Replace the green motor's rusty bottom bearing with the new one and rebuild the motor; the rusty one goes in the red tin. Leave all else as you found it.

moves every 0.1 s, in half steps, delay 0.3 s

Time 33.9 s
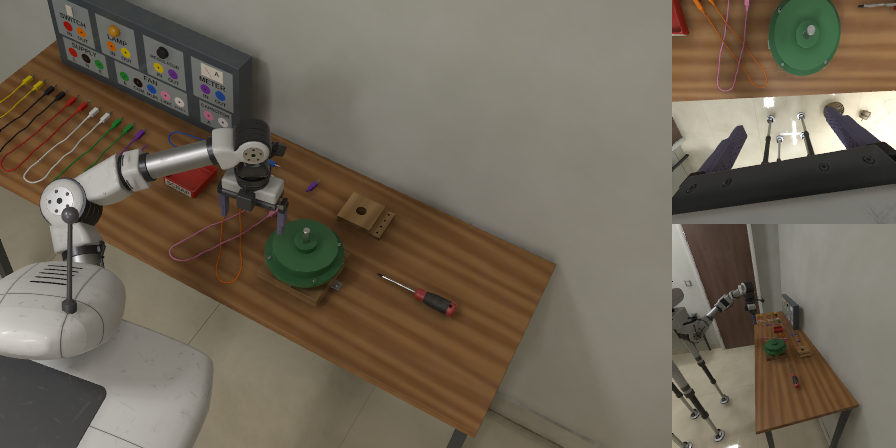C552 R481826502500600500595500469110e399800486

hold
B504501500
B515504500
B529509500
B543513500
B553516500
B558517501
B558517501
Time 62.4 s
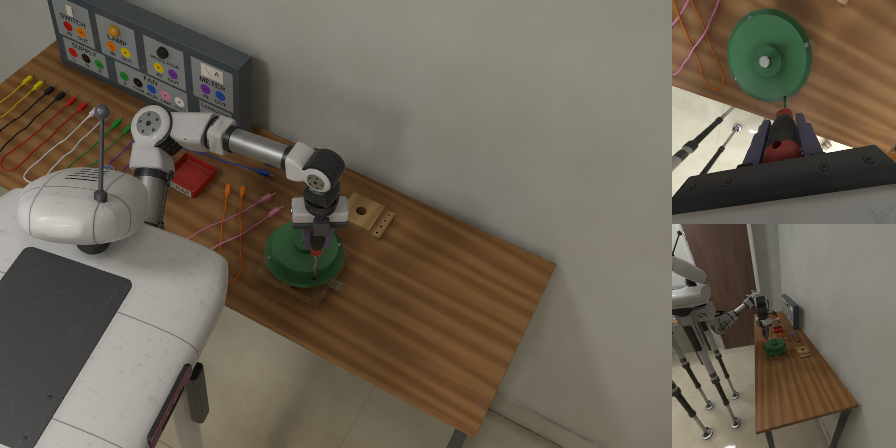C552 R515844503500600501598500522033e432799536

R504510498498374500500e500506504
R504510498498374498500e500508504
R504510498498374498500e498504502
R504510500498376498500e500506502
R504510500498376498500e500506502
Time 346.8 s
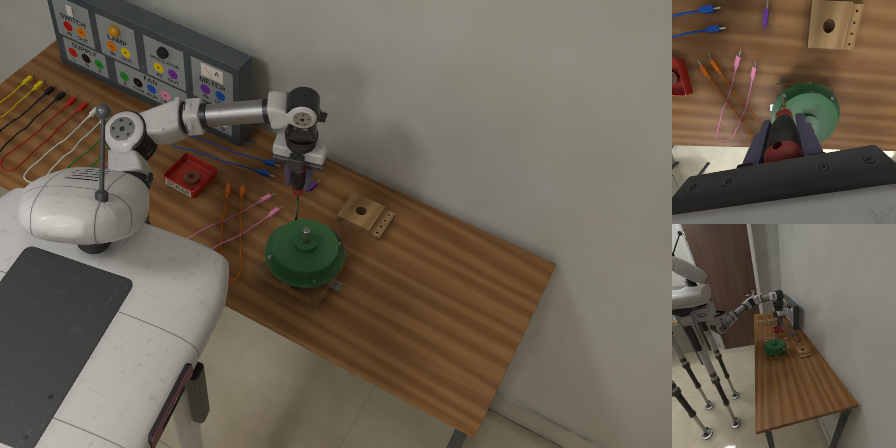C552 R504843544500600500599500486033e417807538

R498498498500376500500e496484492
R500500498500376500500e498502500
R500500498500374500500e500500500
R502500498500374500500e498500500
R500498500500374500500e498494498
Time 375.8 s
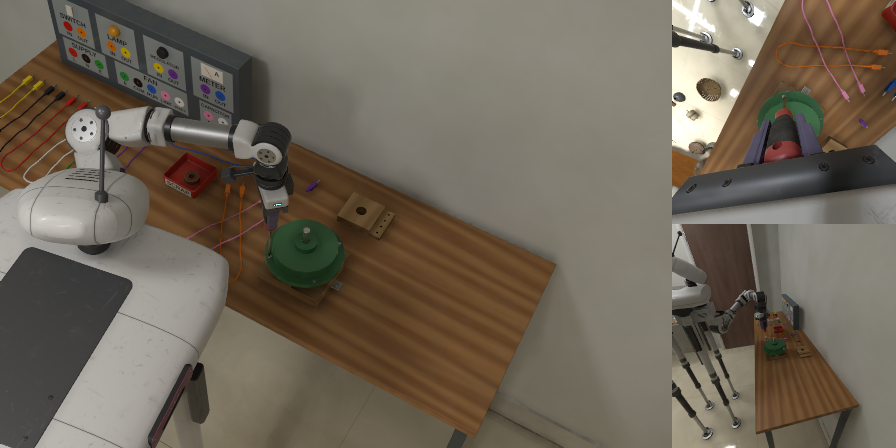C552 R490842517500600500460500592033e401798530

R500500500500374500500e502502502
R500500500500374500500e502504502
R500500500500376500500e500494496
R502498500500378500500e502492496
R502500500500396500500e498484492
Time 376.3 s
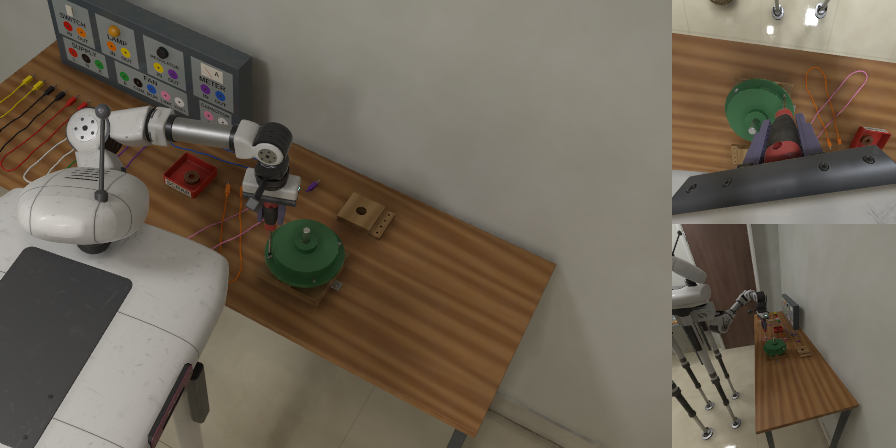C552 R490842517500600500400500504033e402798530

R500504502500418500500
R500510502500454500500
R500516500500488500500
R500512500500526500500
R500510500500560500500e506540522
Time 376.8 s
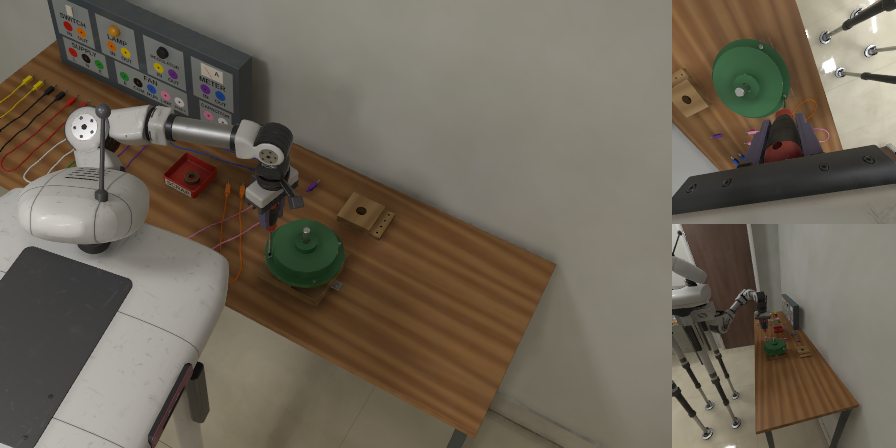C552 R490843517500600500441500420033e401794528

R500510500500592500500e511558532
R498510500500614500500e511556530
R498510500500624500500e511552526
R498510500500626500500e510548522
R498510500500626500500e508534514
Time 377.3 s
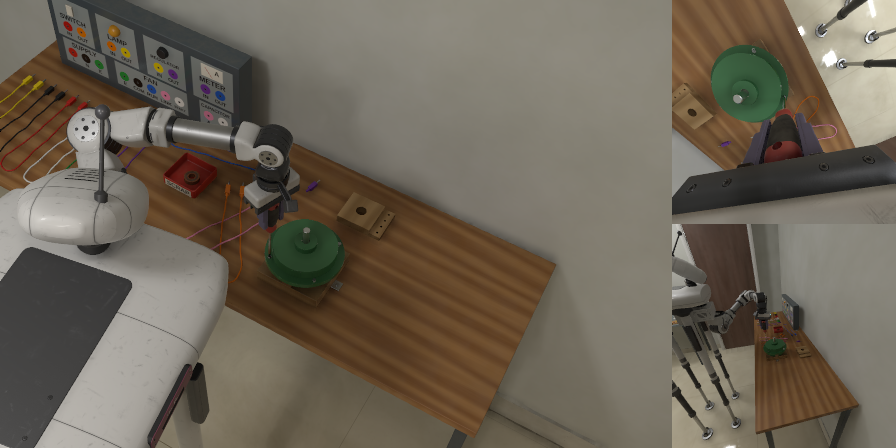C552 R490844517500600500420500441033e402800531

R498508500500626500500e500512504
R500508502500628500500e496504500
R500508502500628500500e498508502
R500508502500626500500e496504500
R500508502500626500500e494500500
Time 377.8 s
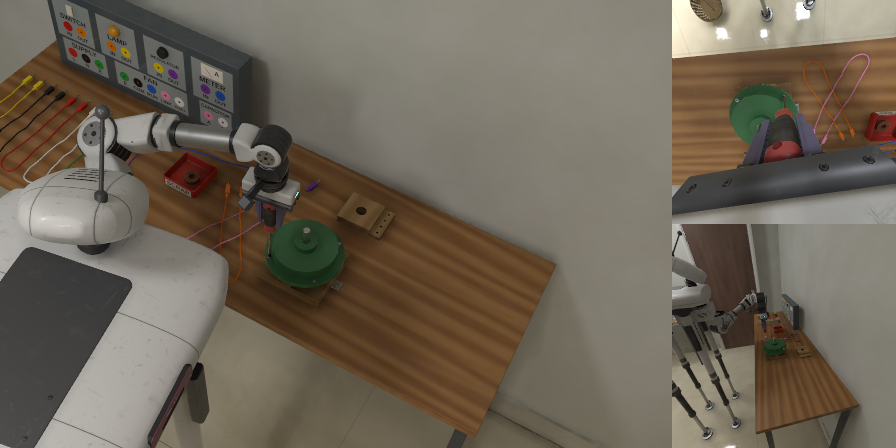C552 R490844517500600501410500544033e404808535

R500508502500626500500e496506502
R500508502500626500500e498508502
R500508502500628500500e496504500
R500508502498628500500e496504500
R500508502498626500500e498508502
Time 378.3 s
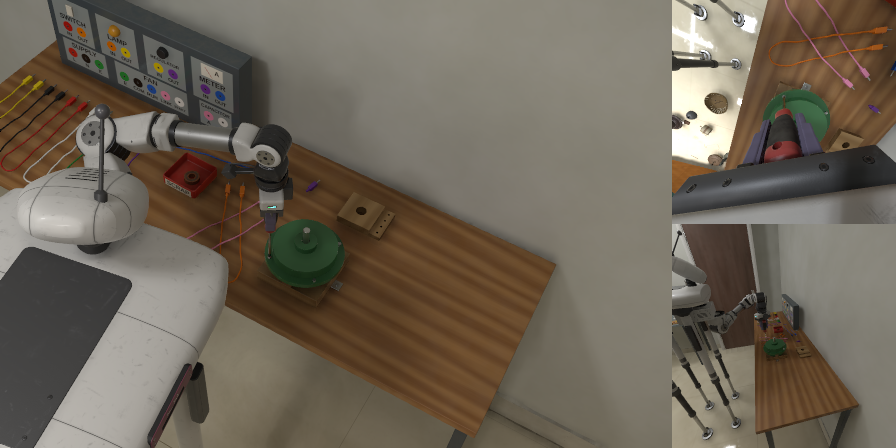C552 R490844517500600501500499600033e404808535

R502508500500626500500e498502500
R502508500500626500500e500504502
R502508500500628500500e502508504
R502508500498628500500e500504502
R502508500498618500500e500502500
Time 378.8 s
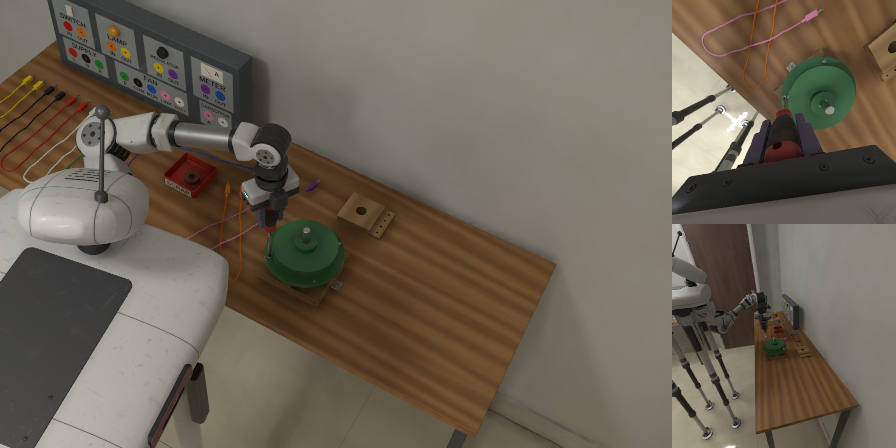C552 R490844518500600500590500544033e404808535

R500508500498576500500e498502500
R500508500498532500500
hold
hold
R500498500500506500500
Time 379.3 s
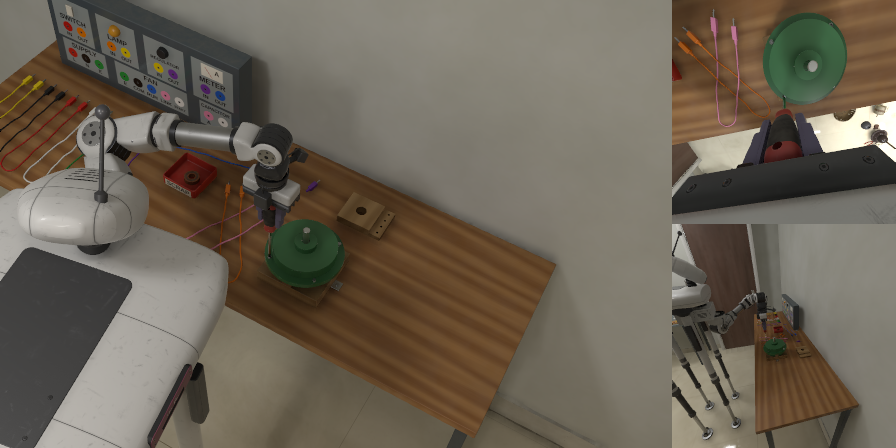C552 R490844518500600500587500450033e404808535

R500492500500500500500
R500490500500456500500
R498494498500408500500
R498498498500382500500
R498500500498376500500e488464478
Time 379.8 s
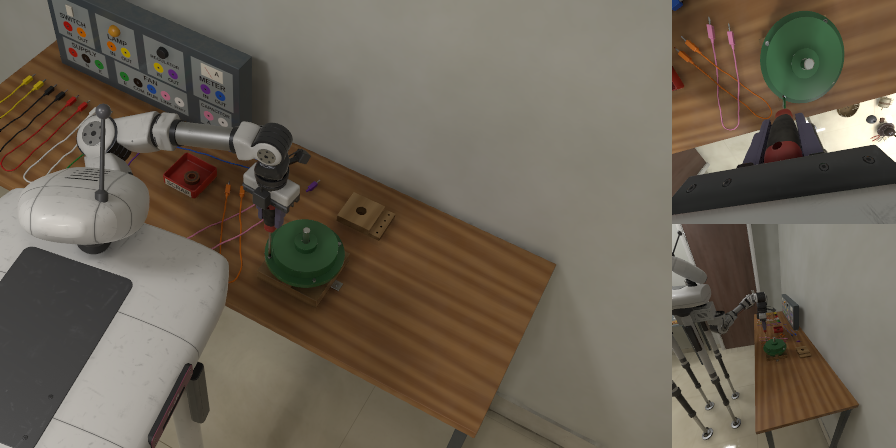C552 R490843518500600500585500447033e404807535

R500500500498374500500e496494496
R500500500500374500500e500506502
R500498500500376500500e498494496
R500498498500376500500e496494496
R500500498500376500500e500502502
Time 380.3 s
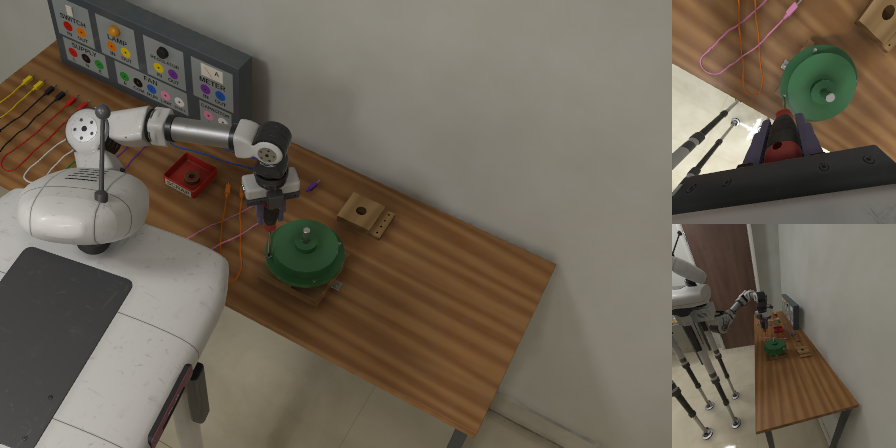C552 R490843518500600499591500541033e401798530

R500502498500376500500e502504502
R500500500500374500500e502504502
R500498498500374500500e500496498
R500498500500376500500e502498500
R500500500500376500500e504506504
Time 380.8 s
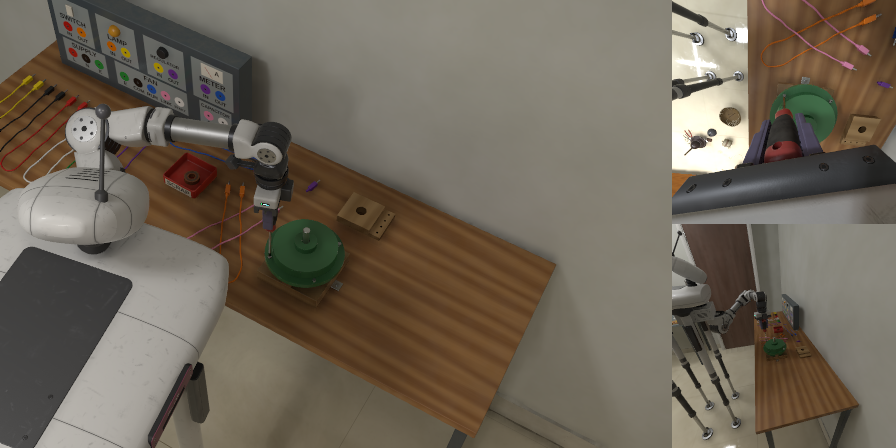C552 R490843517500600500504500600033e401798530

R502500500500374500500e504502502
R502500500500374500500e504498500
R502500500500376500500e502494498
R500500500500376500500e502500500
R500500500500374500500e504506504
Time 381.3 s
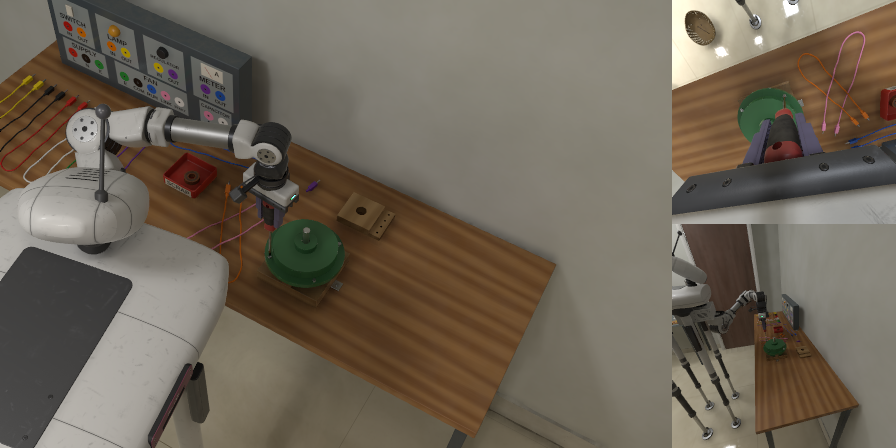C552 R490842517500600500412500547033e402798530

R502500500500378500500e500492496
R502502500498396500500e498478488
R500504500498418500500e498494496
R500510500500452500500e500512506
R500516500500488500500
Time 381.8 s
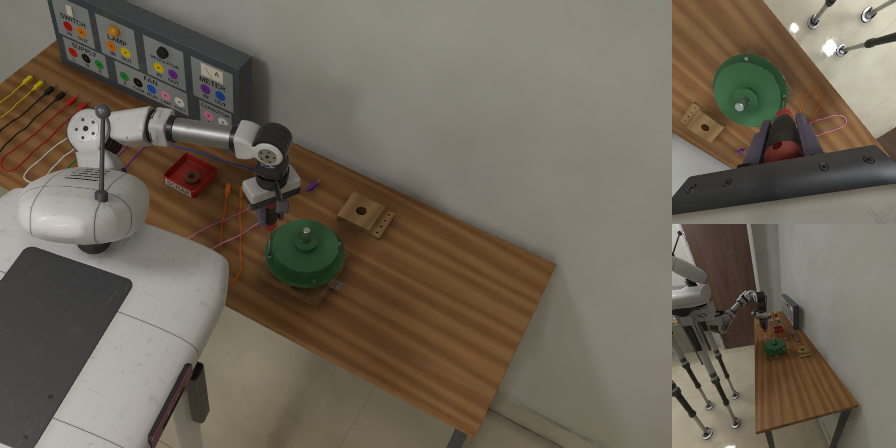C552 R490843517500600500419500441033e402798530

R500512500500528500500
R500510500500560500500
R500510500500592500500
R498510500500614500500e513548524
R498510500500624500500e508540518
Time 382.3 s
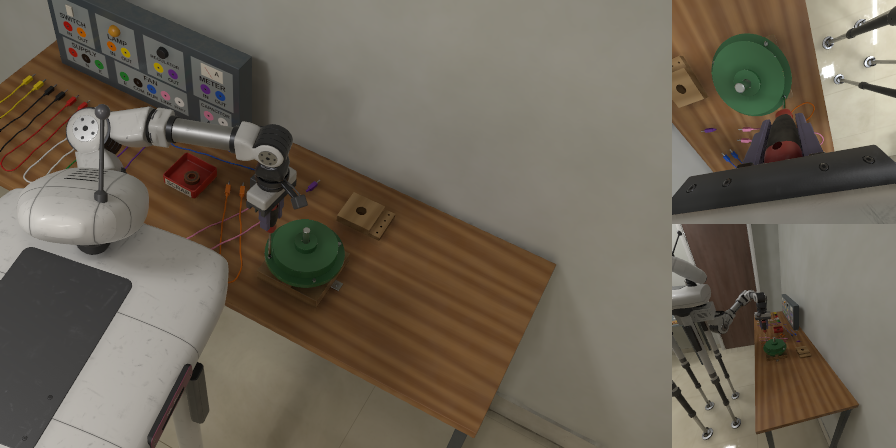C552 R490844517500600501441500419033e402799531

R498510500500626500500e506528512
R500510500500626500500e500510504
R500510502500626500500e496500498
R498508502500628500500e496506500
R498508502500628500500e496508502
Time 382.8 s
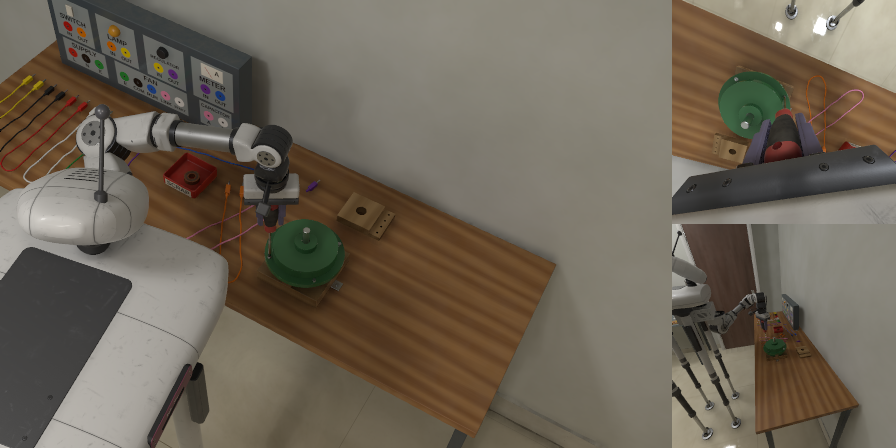C552 R490844517500600501400500502033e405807535

R500508502500626500500e496502500
R500508502500626500500e498504500
R500508502500626500500e498508502
R500508502500628500500e496502500
R500508502500628500500e496502500
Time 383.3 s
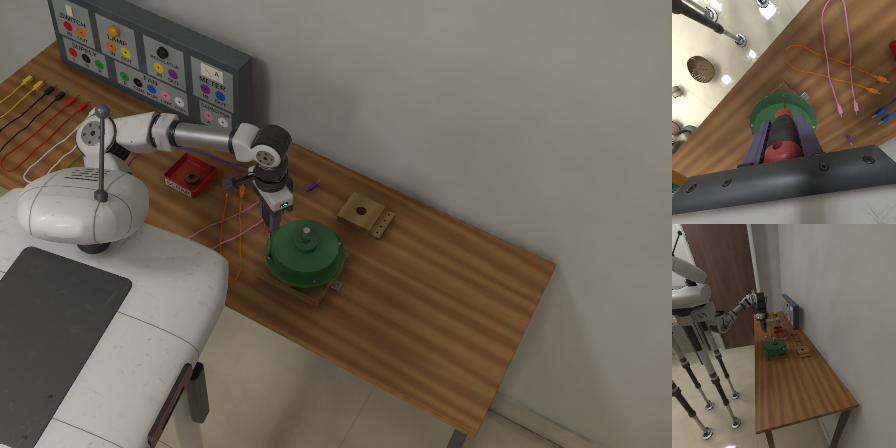C552 R490844517500600501457500590033e404807535

R500508502498626500500e498508502
R502508502498626500500e498502500
R502508500500628500500e498500500
R502508500500628500500e500504502
R502508500498626500500e500506502
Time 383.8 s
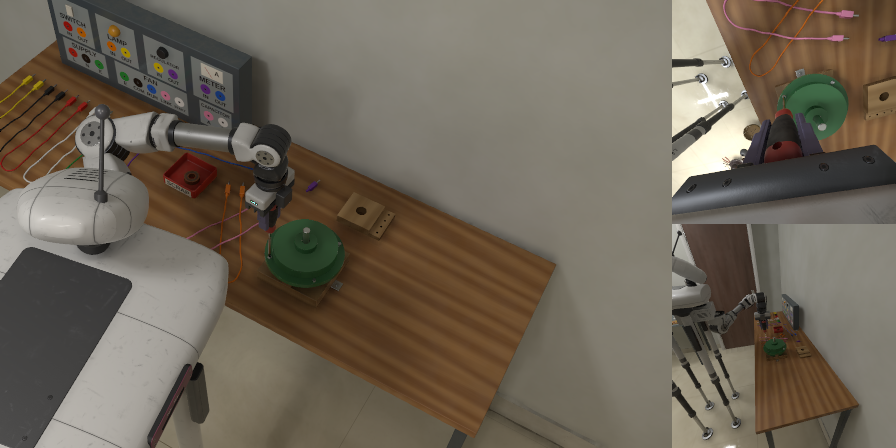C552 R489844518500600500562499578033e404808535

R502508500498626500500e500500500
R502508500498618500500e502510504
R500508500498578500500
R500508500498534500500
hold
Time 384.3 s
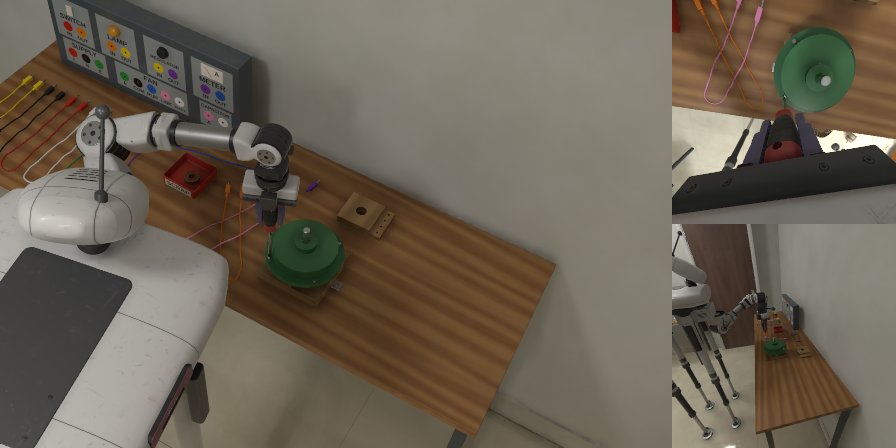C552 R490844518500600500598500479033e404807535

hold
R500498498500504500500
R500492498500498500500
R500490500500456500500
R498494500498408500500
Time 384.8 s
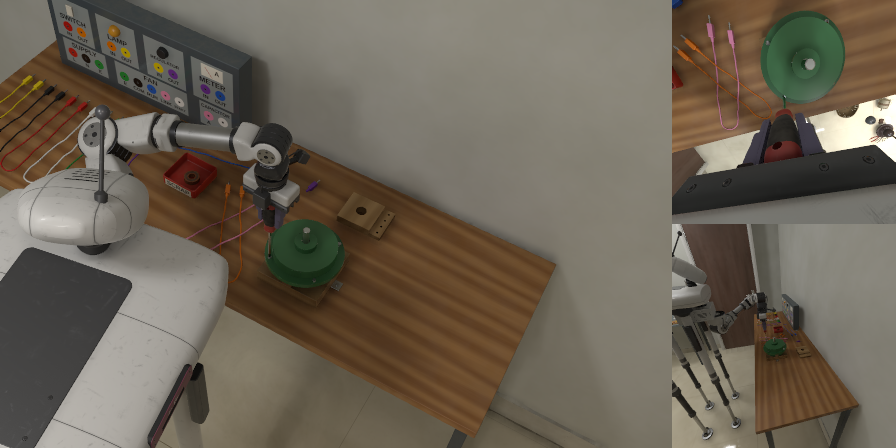C552 R490844518500600500585500447033e405809536

R498498500498382500500
R498500500500376500500e485456476
R500498500500374500500e496484492
R500500500500376500500e498496498
R500500500500376500500e498494496
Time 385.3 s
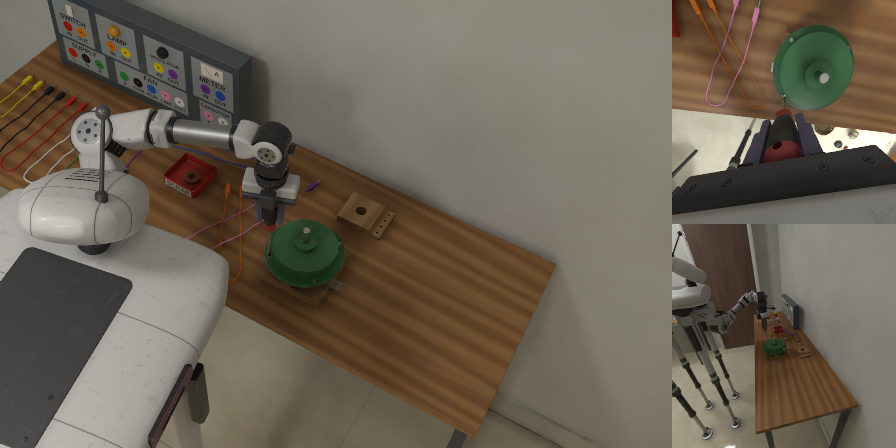C552 R490843518500600500600500497033e402801532

R498500498500376500500e498496496
R500500498500374500500e500504502
R500500498500374500500e500500500
R500500498500376500500e500498500
R500500498500376500500e500500500
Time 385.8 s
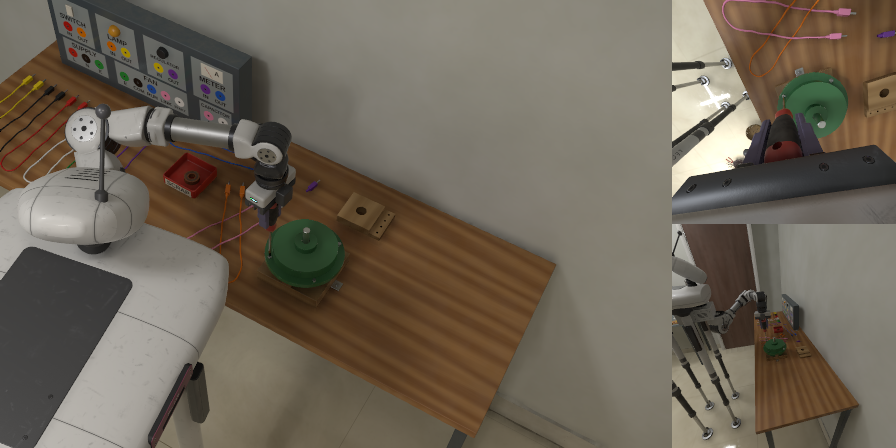C552 R490843517500600500546500589033e401798530

R502500500500374500500e502502502
R502500500500374500500e504506504
R502498500500376500500e502498500
R500498500500376500500e500498500
R500500500500374500500e502502502
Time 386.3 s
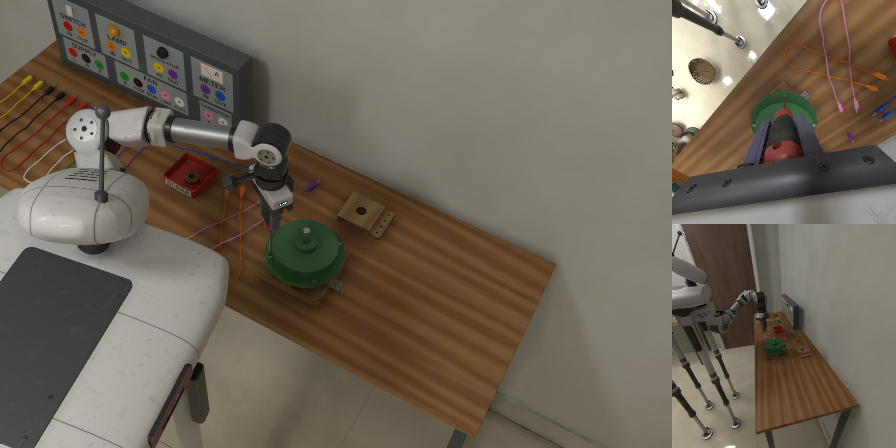C552 R490843517500600500440500580033e402798530

R502500500500374500500e502504504
R502500500500376500500e502492496
R502500500500378500500e500492496
R500502500500396500500e498486492
R500504502498418500500
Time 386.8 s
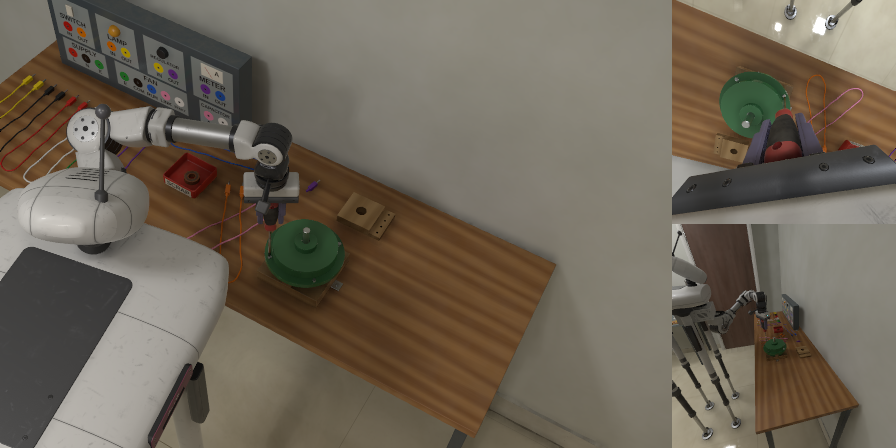C552 R490843517500600500402500481033e402798531

R500510500500454500500
R500514500500488500500
R500512500500526500500
R500510500500560500500
R500510500500592500500e511558532
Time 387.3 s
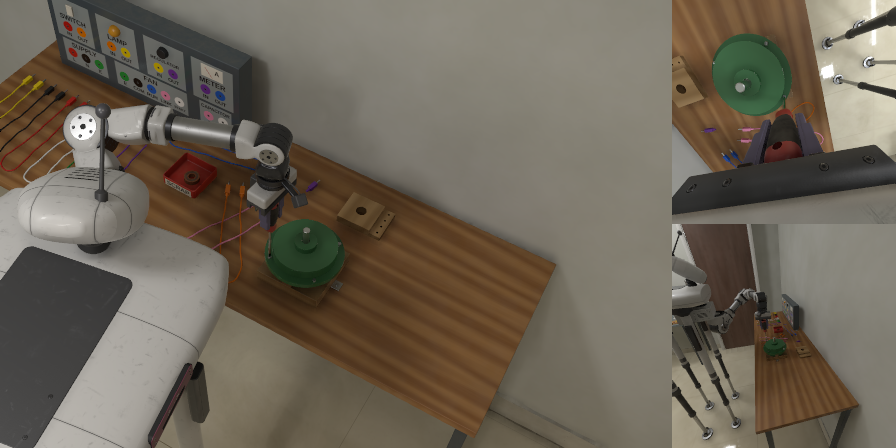C552 R490844517500600500446500416033e401794528

R498510500500614500500e511558530
R498510500500624500500e511558528
R498510500500626500500e506540518
R500510500500626500500e504524510
R500510502500626500500e498512504
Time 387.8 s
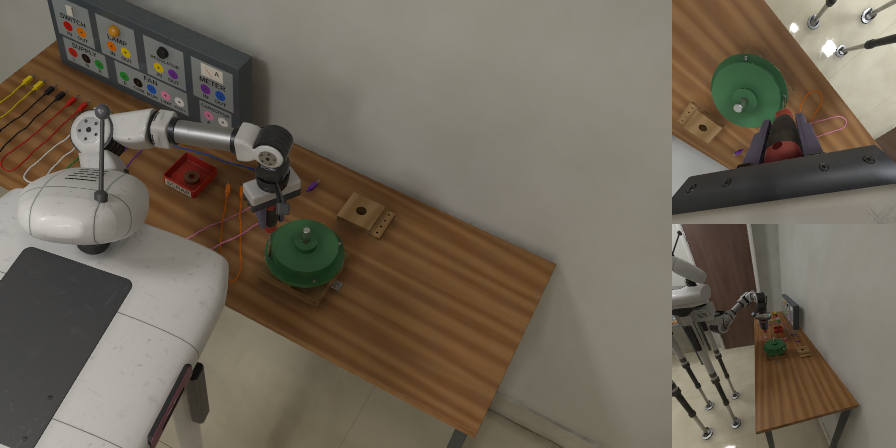C552 R490844517500600500409500459033e403802533

R500508502500628500500e498512504
R500508502498628500500e498516506
R500508502500626500500e496508502
R500508500500626500500e494502500
R500508502500628500500e496508502
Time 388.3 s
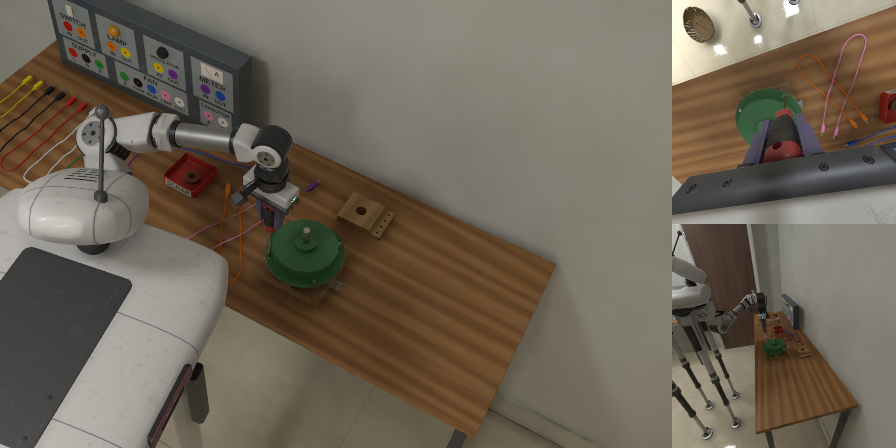C552 R490844517500600501423499563033e404807535

R500508502498628500500e496508502
R500508502498626500500e494504500
R500508502498626500500e496502500
R500508500498626500500e498508502
R500508500498626500500e498502500
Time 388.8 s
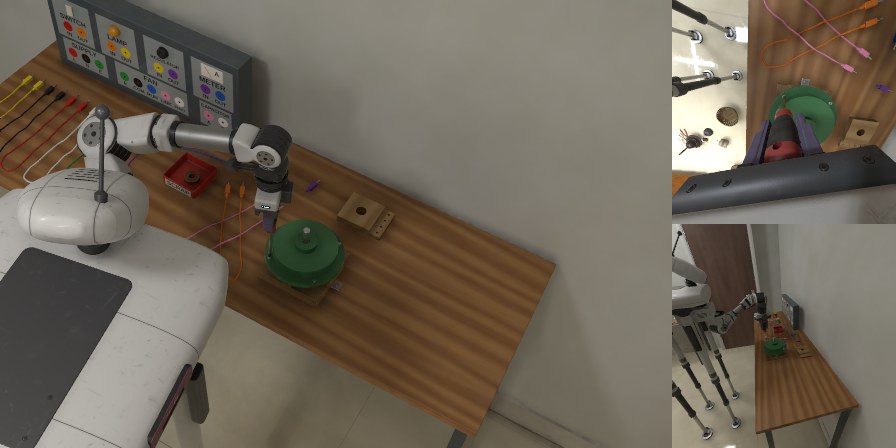C552 R490844517500600501523499597033e404808535

R502508500500628500500e498500500
R502508500498628500500e502504502
R502508500498628500500e502504502
R500508500498618500500e500506502
R500508500500578500500e500502500
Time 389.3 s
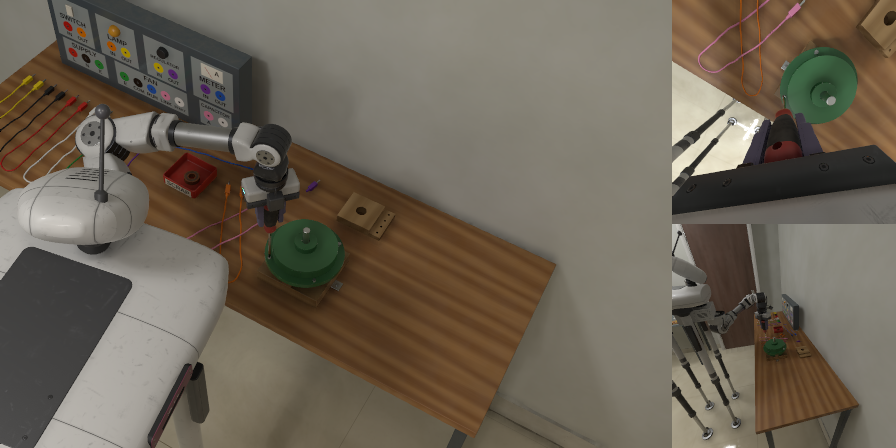C552 R490844518500600501597499523033e404808535

Re500502500
hold
R500508500
R500506500
R500498500498506500500
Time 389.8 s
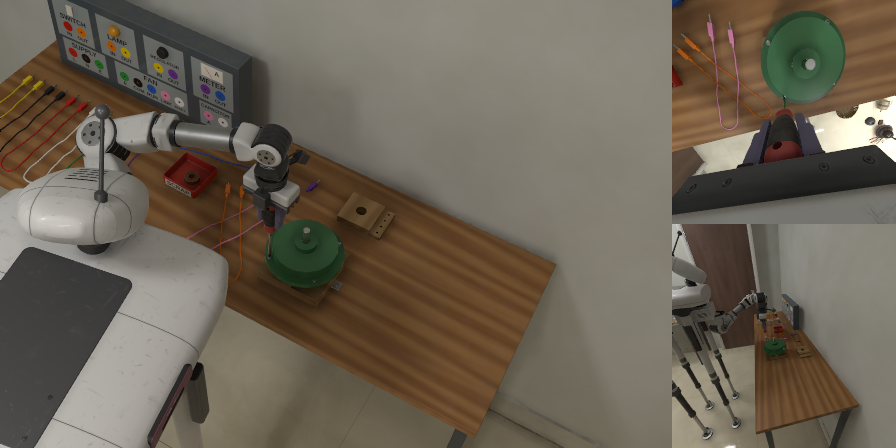C552 R490844518500600500585500448033e404807535

R500492500498500500500
R500490500500456500500
R498494498500408500500
R498498500500382500500
R498500500500376500500e490466480
R500500500498374500500e498494496
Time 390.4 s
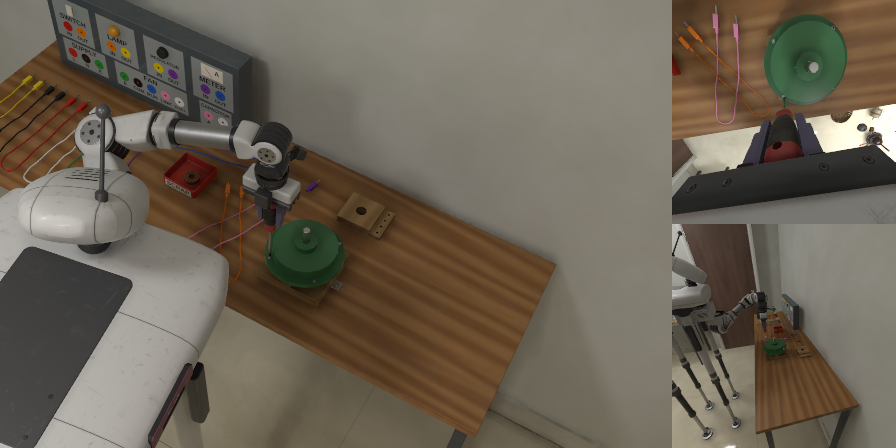C552 R490843518500600500594500465033e404806534

R500500498498376500500e500504502
R500498498500376500500e498494496
R498498498500376500500e498494496
R500500500500374500500e500504502
R500500500500374500500e502506504
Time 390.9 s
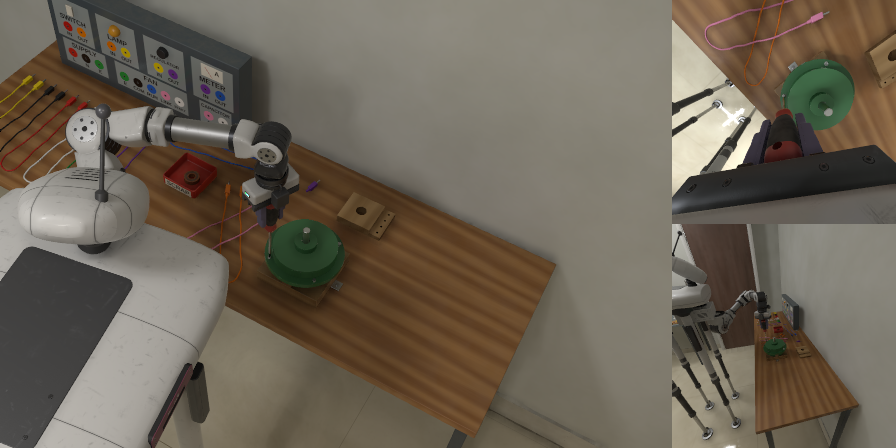C552 R490843518500600499573500568033e401798530

R500500498500376500500e502504502
R500500498500376500500e500496498
R500500500500374500500e502496498
R502500500500374500500e504504504
R502500500500376500500e504502502
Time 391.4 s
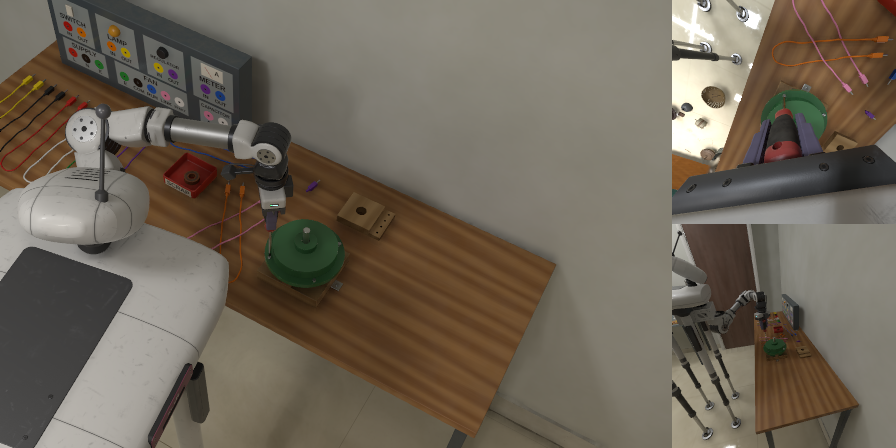C552 R490843517500600500471500596033e401798530

R502500500500376500500e504498500
R500500500500374500500e502496498
R500500500500374500500e502502502
R500500500498374500500e504510506
R502498500498378500500e502492496
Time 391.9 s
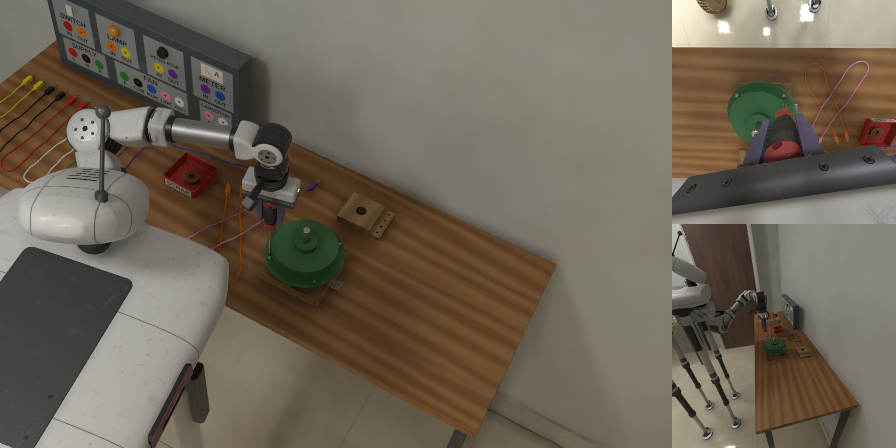C552 R490843517500600501401500515033e402798530

R502500500500396500500
R500504500500420500500e496478486
R500512500500454500500
R500516502500486500500
R500512500500526500500
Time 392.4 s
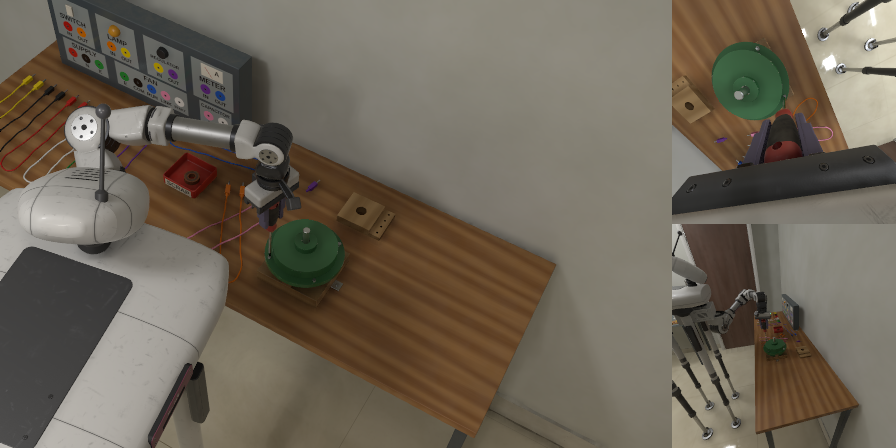C552 R490843517500600500436500423033e402796529

R500510500500560500500e507542524
R500510500500592500500e513558532
R498510500498614500500e517568534
R498510500500624500500e513554526
R498510500500626500500e506536516
